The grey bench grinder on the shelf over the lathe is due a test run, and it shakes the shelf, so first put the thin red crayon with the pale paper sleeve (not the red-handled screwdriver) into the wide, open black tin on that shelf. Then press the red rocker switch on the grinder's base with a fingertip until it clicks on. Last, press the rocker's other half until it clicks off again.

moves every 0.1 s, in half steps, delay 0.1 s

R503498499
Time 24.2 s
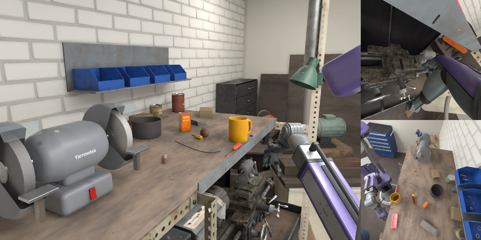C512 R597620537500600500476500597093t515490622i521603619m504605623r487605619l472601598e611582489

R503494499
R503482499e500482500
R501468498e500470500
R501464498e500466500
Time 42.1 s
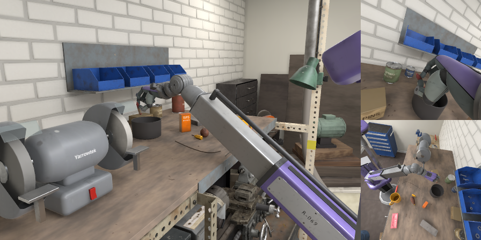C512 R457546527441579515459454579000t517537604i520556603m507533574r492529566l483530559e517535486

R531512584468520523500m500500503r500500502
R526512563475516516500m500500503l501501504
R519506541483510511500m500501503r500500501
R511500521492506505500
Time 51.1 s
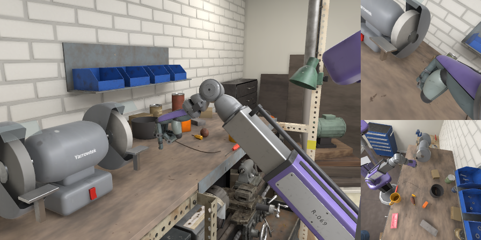C512 R486567451480597489404482521000t521545580i518550619m506537586r492531578l480532571e541541443

R541520398521448495500
R533516403520448499500
R522510410520448503500
R509506416521450508500
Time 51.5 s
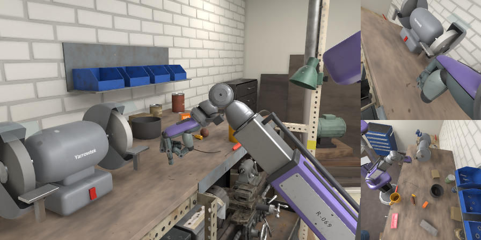C512 R493571431484599498402484485000t521545580i518550619m506537586r492531578l480532571e545544432

R496502422524450511500
R484500428524452515500
R473498435525456518500
R462498441529458521500
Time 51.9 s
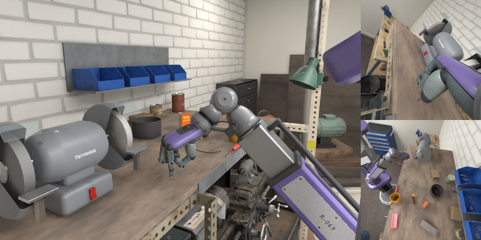C512 R491571416475597508414482452000t521545580i518550619m506537586r492531578l480532571e542545423

R451498448532462524500
R441498453533464527500
R430496458535468527500
R424494462536470530500
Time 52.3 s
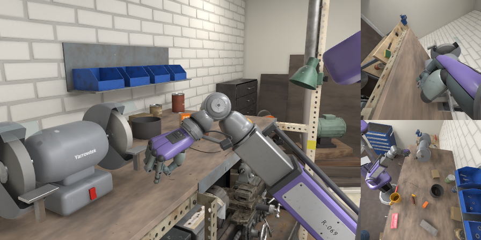C512 R480571406457588520433483428000t521545580i518550619m506537586r492531578l480532571e535547414

R419494464538474531500
R421494467538478529500
R424492468537480528500
R437494475532484524500
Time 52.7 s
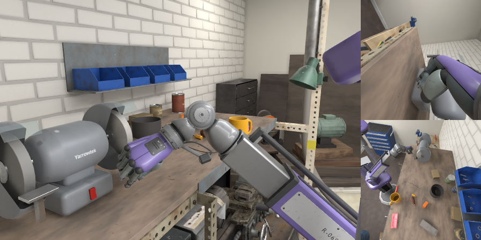C512 R463570399437571531449493414000t521545580i518550619m506537586r492531578l480532571e525550406

R454494481523488519500
R472496490513492511500
hold
R499498502501500503500
